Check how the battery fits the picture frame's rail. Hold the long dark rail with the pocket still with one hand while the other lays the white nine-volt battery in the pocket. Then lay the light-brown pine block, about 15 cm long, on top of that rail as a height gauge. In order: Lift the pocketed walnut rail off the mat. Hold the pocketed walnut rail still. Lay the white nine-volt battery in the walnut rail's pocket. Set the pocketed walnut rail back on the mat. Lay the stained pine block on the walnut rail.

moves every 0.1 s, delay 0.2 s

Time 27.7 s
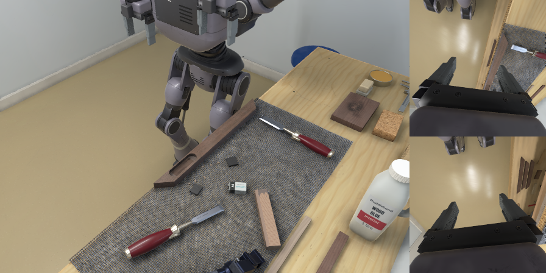C544 R446627497500600501577501436094e392582545 L508611466501600501576500435094e579560478

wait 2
L501500498500498501500
L503500496500495501500
L504499493500491502500
L506499491500487503500
L508499488500484504500
L510500486501481504500e512508505
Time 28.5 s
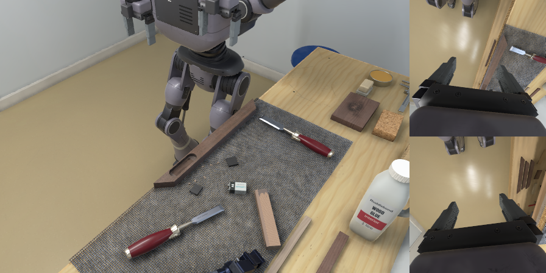C544 R445627497500600501577501436094e392582545 L510610463497600501584503446094e582562478

L511501484501478505500e513509506
L512502483502475505500
L514503482503473506500
L515505481504471506500
L515508481505470506500
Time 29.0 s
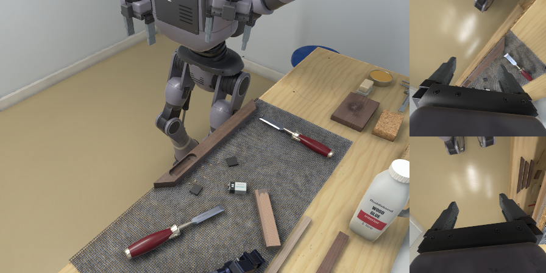C544 R445627497500600501577501436094e392581545 L516611455488599501598512485094e589569480

L515511481506468507500e514524501
L514513480508467507500e513528498
L512516481509467506500e510528496
L510519482511467505500e508528495
L507521483512468504500e505528492
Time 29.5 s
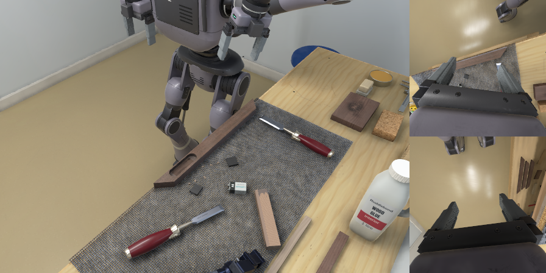C544 R446627497500600501577501436094e392582545 L523617444475597503587521544094e596583480

L504524483513468503500e503527491
L500526484513468502500e499527488
L496526486514469501500e497528486
L493526487514471499500e494525484
L490527488514472497500e492520484
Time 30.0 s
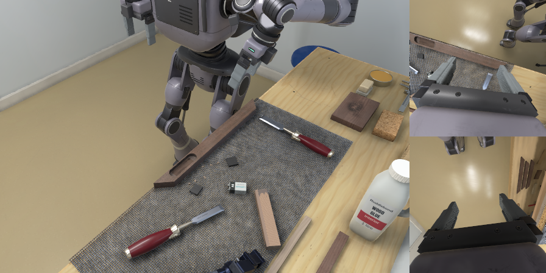C544 R446627497500600501577501436094e392582545 L524629437467594508551510586094e597594476

L488526490513474496500e490516483
L486524491511475494500e487514483
L485521490510476493500
L485520491509476492500e484510482
Re500498501 L486518491507477491500e484504484
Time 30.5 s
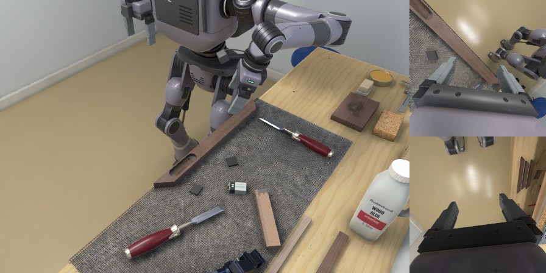C544 R446627497500600501577501436094e392582545 L517643430470594514499485599094e590606465

Re501499500 L488515491505478490500e484499485
L488513489503478489500e483497485
Re501499500 L489512489502478489500e482494485
L492509490500481490500e484494488
L495505490498483491500e486493491
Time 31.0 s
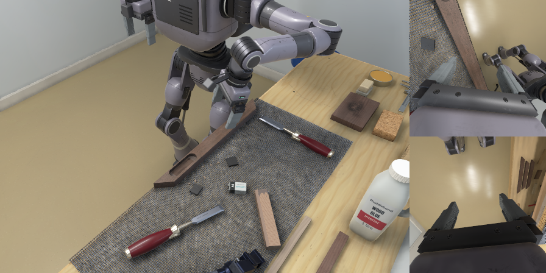C544 R445627497500600501577501436094e392581545 L511650426480597513462480590094e583607458

L496505490498484492500e487490492
L498503490498485493500e489492493
L499501491497487493500e490494494
L500501492497489494500e491493495
L500500493497491495500e494492497
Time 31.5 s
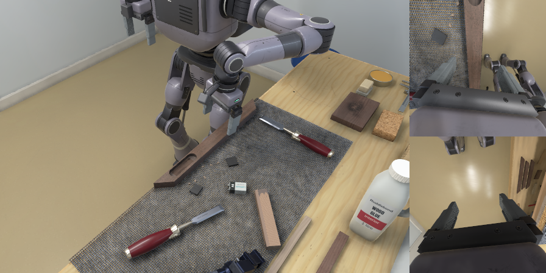C544 R445627497500600501577501436094e392581545 L509653420494600505432492573094e575603453

L501499495497493496500e496495498
L501499496498495498500e497495499
L501500497499497499500
hold
L500500500
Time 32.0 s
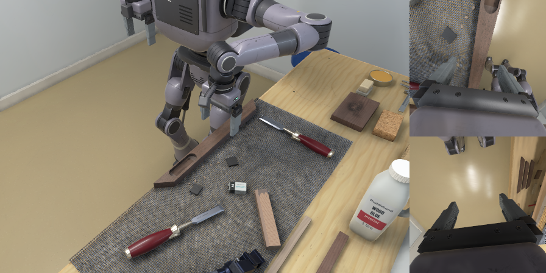C544 R445627497500600501577501436094e392581545 L509652417500600500424499565094e573599452

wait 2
L499504500500500500468
L499509500
L498518500
L497525500
L496528500499501500500
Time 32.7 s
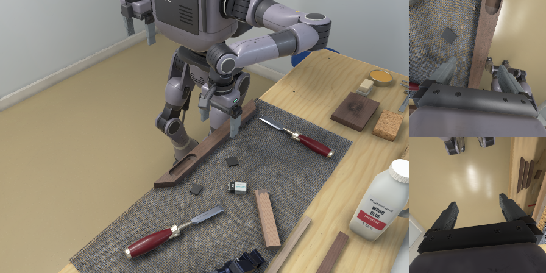C544 R445627497500600501577501436094e393581545 L508655417500600500424500565094e572600451

L497526500
L499518500
L500510500500500500500
L500504500
hold
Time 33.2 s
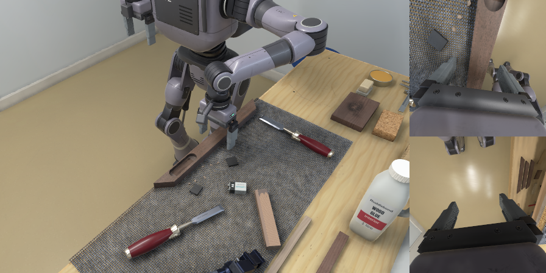C544 R445627497500600501577501436094e393581545 L507667417500600499424500565082e571603450

L500500500
L500500500500500500460
L500500500500500500460
L500500500500500500463
hold
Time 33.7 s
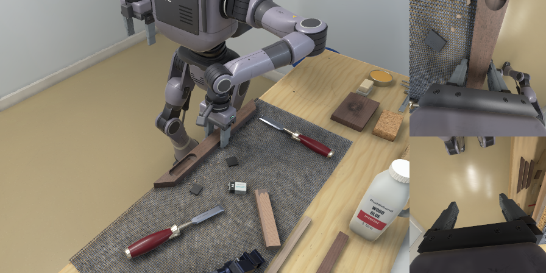C544 R445627497500600501577501436094e393581545 L507668417500600500424500565037e571603450

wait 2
R502503496497500498462 L500496500
R504506490494501494500 L499491501
R507512482489502489500 L495484504500501500500
R510518474485502484500 L491480508500502500500
R513522468481503481500 L486482513500503500500
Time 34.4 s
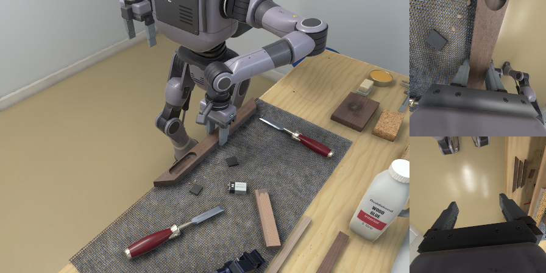C544 R447630493508599492575489435094e390585546 L506665418500600500424500566037e571602450

R514522465478503479500 L482487518500504500500
R514522464477503478500 L478493522500505500500
R514522463477503478500 L475498524500505500500
R514521464477504478500 L474500525501505500500e483493493
R513520465477504478500 L474500525501505500500
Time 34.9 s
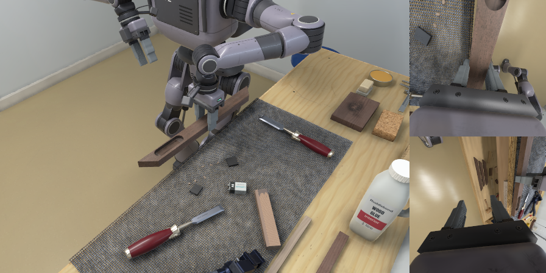C544 R454642474541579455558439446056e381606550 L497659428500600499430501571037e566600448

R512519465477503478500 L474499525500505500500
R512519465477503478500 L475500525500505500500
R512519467477503478500 L478500522500505500500
R511518470478503479500 L482499518500504500500
R509515474482503483500 L487499513500503501500
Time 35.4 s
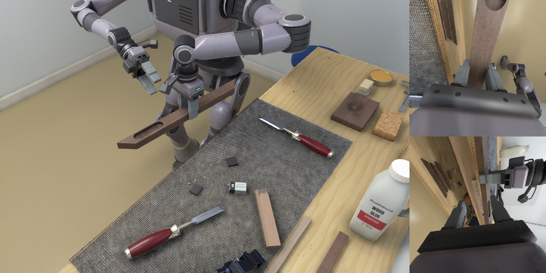C544 R461652456561533428524406476056e384634553 L484660441501600499436501577037e556597445

R505511479486503487500 L492499507
R502507485490503491500 L497499503
R501505491494501494500
R501502496497500497500
R500500498498500499500
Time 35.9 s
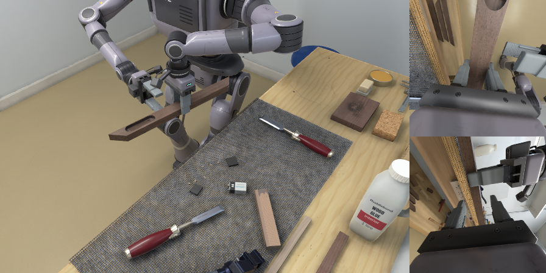C544 R464657446562502421501400498056e391633546 L480659445500600499439500579037e552597444

hold
hold
hold
R505500494500501500492
R510501488
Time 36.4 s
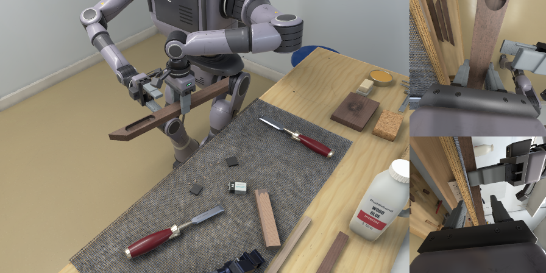C544 R464657446562500421500400500056e392633545 L480659445500600499438500579037e552597444

R517502480500500501500
R520502474499500502500
R518501477499501501500
R511501485
R504501493
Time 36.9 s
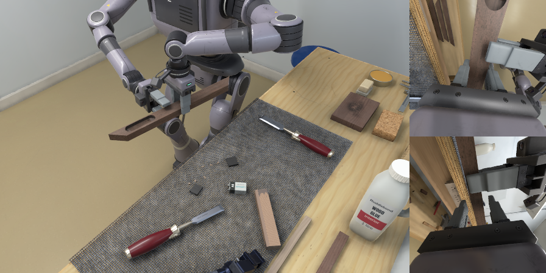C544 R472658435561500421502400501048e403633536 L480659445500600499438500579037e552597444

R501500498
hold
R499500500500500500460
R499500500500500500460
R500500500500500500460
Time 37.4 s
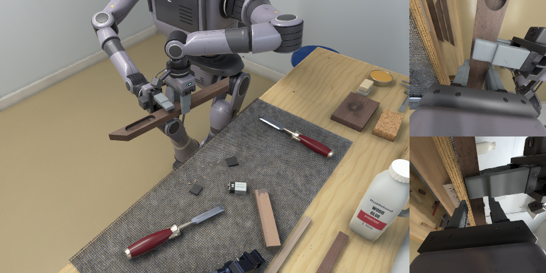C544 R473658434561500421501400501048e405633535 L480659445500600499438500579037e552597444

hold
hold
R500501500500500501473
hold
hold
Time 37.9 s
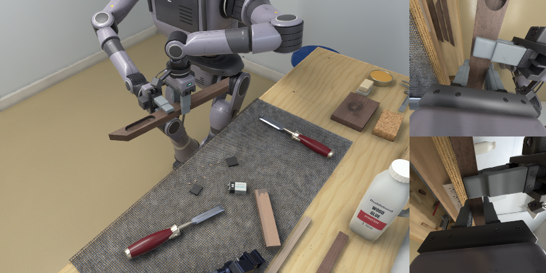C544 R473658434561500421501400501027e405633535 L480660445499600499438500579037e552597444

hold
hold
hold
L500499500501500499517
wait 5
L500496501
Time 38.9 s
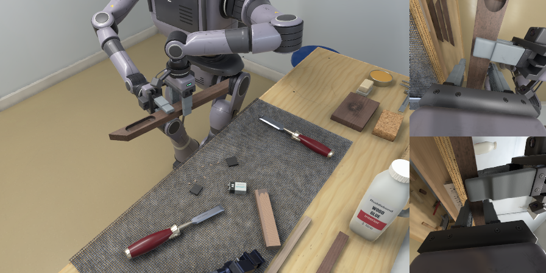C544 R473659434561501421502400501027e405633535 L480659445500600500438500579054e552597444

L500489501
L502479497500501500500
L505471491500503501500e508489504
L511474481499506502496
L519486469499509503500
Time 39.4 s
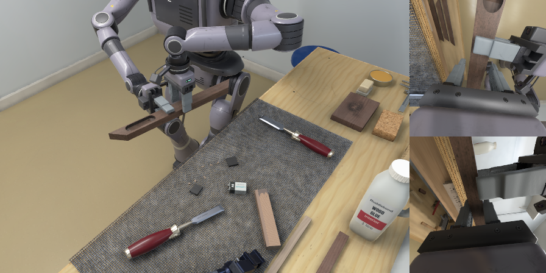C544 R473659434561500421502400501027e405633535 L480655444500600500439500579054e553595444

L524497459499511504500
L528502454498513504500
L528503452497514504500
L529503452498514505500
L529503452498514505500
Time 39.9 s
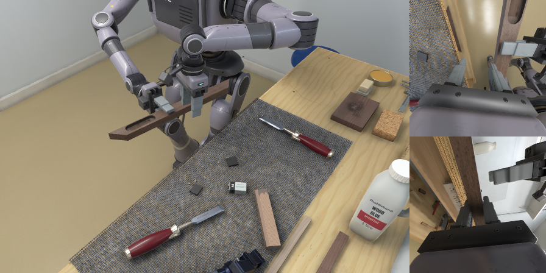C544 R473659433561500421502400501027e405633535 L490648427494600499453498588050e563597447

L529503452498514504500e505502502
L528502452497514504500
L528502452497514505500
L528503452498514505500
L528503453498514504500
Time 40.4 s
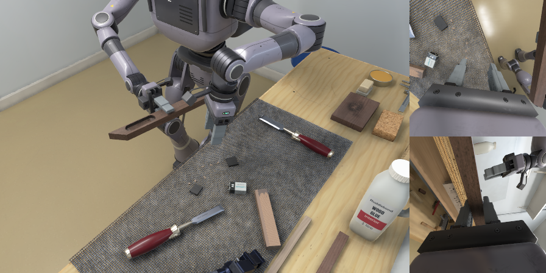C544 R473658434561500421502400501027e405633535 L505649401484599499477497597050e568599449

L525502458498513503500
L521501464498511503500
L515501473498508502500
L509501482498505501500
L505500490499503501500
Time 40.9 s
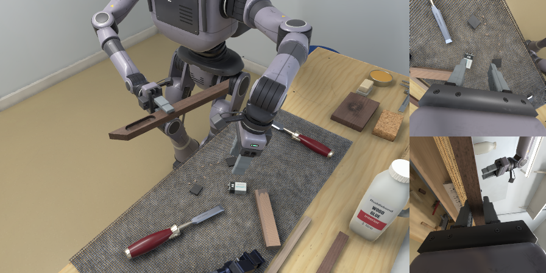C544 R473659434561500420502400501027e405633535 L519651376475597501502499600050e554601444

L502499495
L501500498500501500500
hold
hold
hold
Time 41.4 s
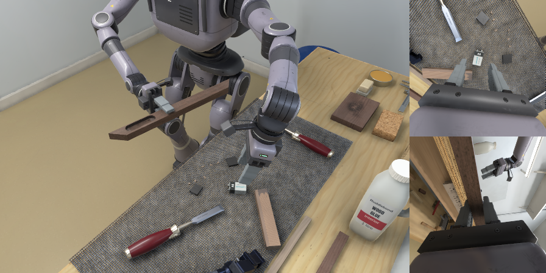C544 R473659434561500421502400501027e405633535 L521651372474597502506500600050e547602442

L498506501500501500500
L495515501500502500500
L492526501500503500500
L490532501500504500500
L492527501500503500500
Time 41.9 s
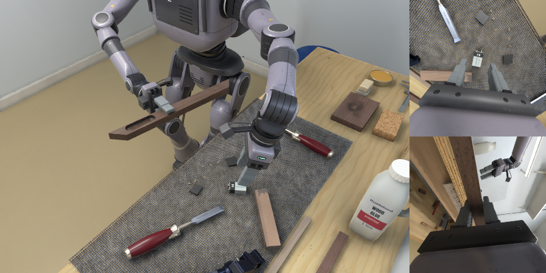C544 R473658434561500421502400502027e405633535 L520654372474597502508500600050e547603442

L495517500
L498508500
hold
hold
L500499500500500500460
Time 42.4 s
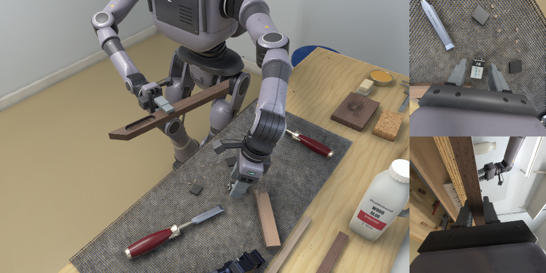C544 R473658434561500421502400501027e405633535 L517666373474597503512500599050e545609442

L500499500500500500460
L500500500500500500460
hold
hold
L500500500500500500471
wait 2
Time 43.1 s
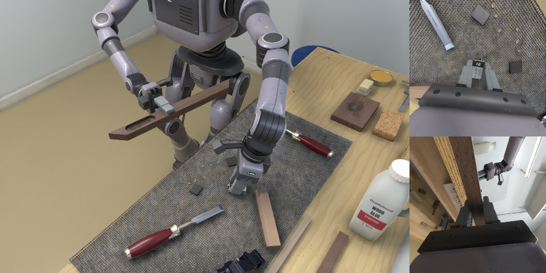C544 R473659434561500421502400501027e405633535 L517665373474597503512500599025e545609442

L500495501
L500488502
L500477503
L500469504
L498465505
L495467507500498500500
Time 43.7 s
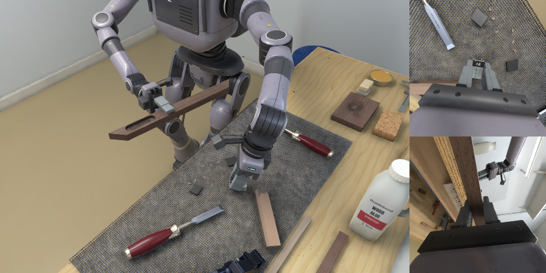C544 R473659433561500421502400501027e405633535 L517659373474597503511500599025e548605442

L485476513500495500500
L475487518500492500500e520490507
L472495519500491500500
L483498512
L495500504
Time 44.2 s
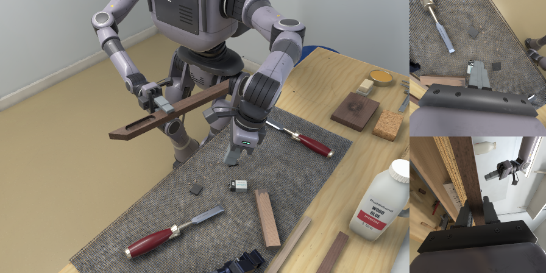C544 R473659434561500421502400502027e405633535 L509646380475597500503501600000e556599445

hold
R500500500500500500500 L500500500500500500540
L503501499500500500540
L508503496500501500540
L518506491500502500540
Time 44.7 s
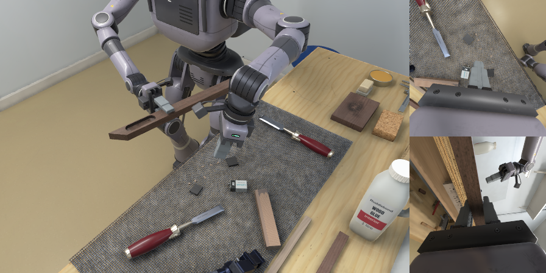C544 R473659434561500421502400502027e405633535 L507646382475597500500500600000e557599445

L527510486500503500540
L529511485500503500528
L523509488
L515505492500501500500
L508502496500501500500
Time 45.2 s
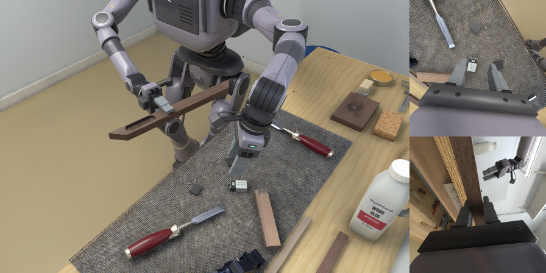C544 R473659433561500421503400502027e405633535 L518650376474597501504500600050e555601444

L503501498
hold
hold
L500501501
L499507500
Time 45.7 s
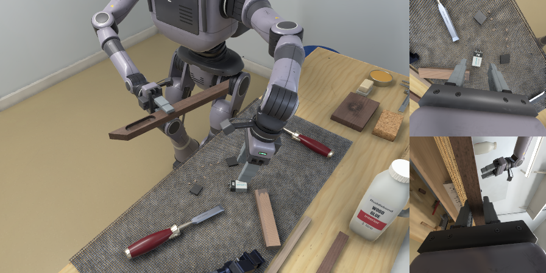C544 R473659433561500421503400502027e405633535 L521651374474597501505500600050e553602443

L497514500
L494525499
L493532500
L494527500
L496517500500501501500
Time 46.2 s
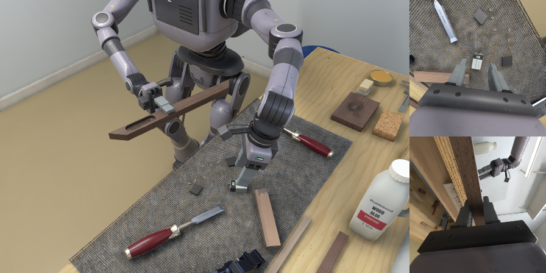C544 R473659434561500421503400502027e405633535 L519659374474597501505500600050e552606443

L498507500
L499502500500500500500
hold
L500499500500500500460
L500500500500500500460
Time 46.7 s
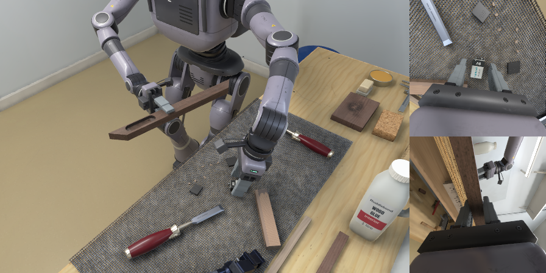C544 R473659433561500421503400502027e405633535 L518666374474596502506500600050e551608443

L500500500500500500460
hold
hold
L500500500500500500475
hold
hold
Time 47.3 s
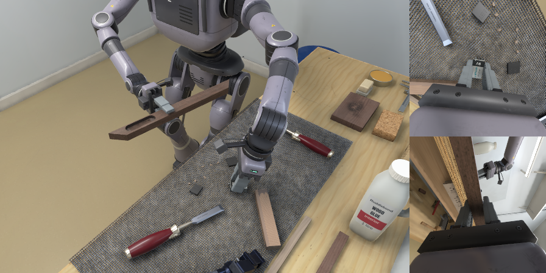C544 R473659433561500421503400502027e405633535 L518666374474596502506500600025e551608443

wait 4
L500494501
L500486502
L501474503
L500465504
L496463506500499500500
L490468510500497500500
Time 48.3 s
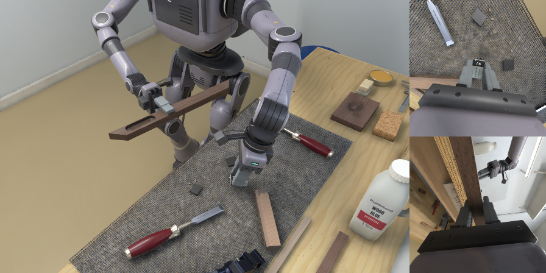C544 R473659433561500421503400502027e405633535 L518656375474597501506500600025e554604443

L479479516500493500500
L468490522501490500500
L458497527501488501500e510493505
L454499530500487501500e506493503
L452499532500486501500
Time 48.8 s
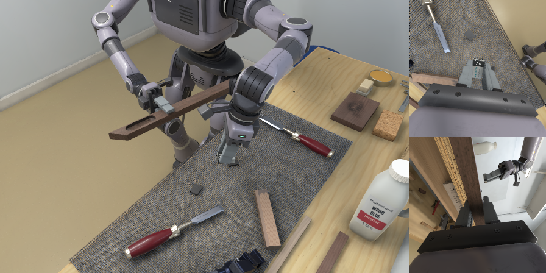C544 R473659433561500421503400502027e405633535 L505646385474597498492500600025e560599446

L452499532500486501500
L452499531501486501500
L452499531501485500500
L452499532500485500500
L452500532500486501500
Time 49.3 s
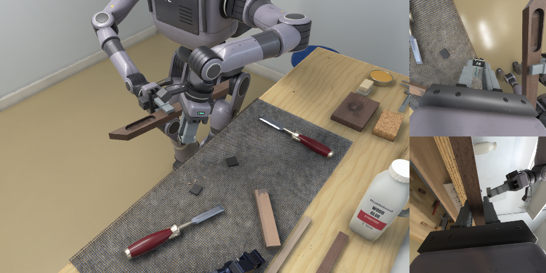C544 R473659433561500421503400502027e405633535 L480646402476597491466500594025e555596445

L453499531500486501500
L454499530501486500500e464489497
L459499527501487500500e466489499
L468500522500490501500e472492500
L480502514500494501500
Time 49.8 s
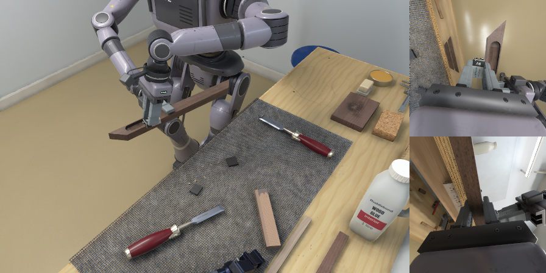C544 R473659433561500421503400502027e405633535 L458646417479597486446500584025e542593443

L490504507500497500500
L497507502
L500507500
hold
L500502500
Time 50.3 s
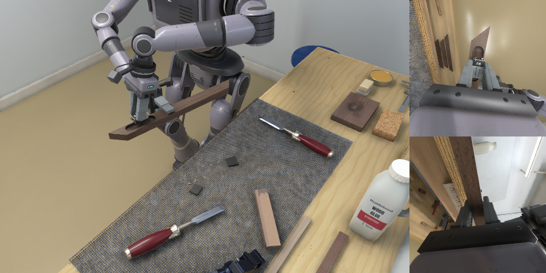C544 R473659433561500421503400502027e405633535 L450648423480597484439500579025e533591443

hold
L500500500
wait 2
L501501500
L501503499500499500500
L501504499
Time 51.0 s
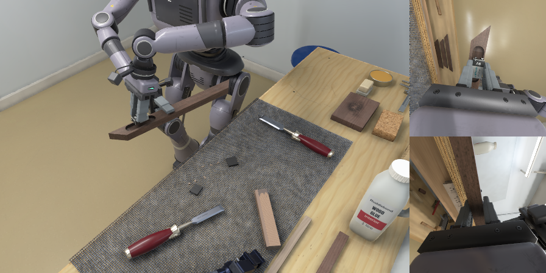C544 R473659433561500421503400502027e405633535 L450649422479597484439500579025e533592443

L501504499
L501505500
L500505500
L500504500
L500504500
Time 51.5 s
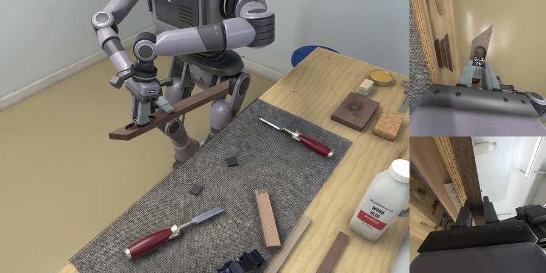C544 R473659433561500421503400502027e405633535 L451652422480597484438500579025e533593443

L500505501
L500505500
L500503500
hold
hold
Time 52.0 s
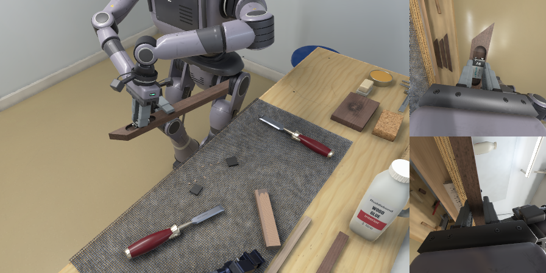C544 R473659434561500421502400501027e405633535 L451654422479597484438500579025e533594442

L500501500500500500511
hold
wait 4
L500495501
L501486502
L506480506500500499522
